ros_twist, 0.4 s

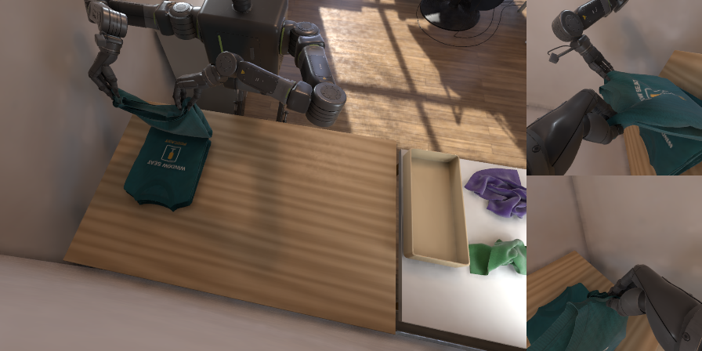R 359 -369 341, 39 31 -87, 45 -89 -12, 0, tips 16 40 125, 21 53 126, 1 51 126, -13 47 121, -28 49 109. L 338 -121 334, 51 -29 -81, 10 96 -28, 2, tips 16 -34 125, 21 -52 126, 1 -50 127, -12 -48 122, -27 -49 110. Base. Camera 840 287 1070, -39 -11 -92, -24 97 -1

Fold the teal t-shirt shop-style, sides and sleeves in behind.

right_twist: {linear: {x: 0.075, y: 0.004, z: -0.022}, angular: {x: 0.00, y: 0.13, z: 0.00}}
right_gripper: {position: 0.000}
right_thumb: {thumb_x: 0.000, thumb_y: 0.000, thumb_z: 0.000}
right_index: {index_x: 0.000, index_y: 0.000, index_z: 0.000}
right_middle: {middle_x: 0.000, middle_y: 0.000, middle_z: 0.000}
right_ring: {ring_x: 0.000, ring_y: 0.000, ring_z: 0.000}
right_little: {little_x: 0.000, little_y: 0.000, little_z: 0.000}
left_twist: {linear: {x: 0.079, y: 0.004, z: -0.025}, angular: {x: 0.00, y: 0.11, z: 0.00}}
left_gripper: {position: 0.000}
left_thumb: {thumb_x: 0.000, thumb_y: 0.000, thumb_z: 0.000}
left_index: {index_x: 0.000, index_y: 0.000, index_z: 0.000}
left_middle: {middle_x: 0.000, middle_y: 0.000, middle_z: 0.000}
left_ring: {ring_x: 0.000, ring_y: 0.000, ring_z: 0.000}
left_little: {little_x: 0.000, little_y: 0.000, little_z: 0.000}
cmd_vel: {linear: {x: 0.000, y: 0.000}, angular: {z: 0.000}}
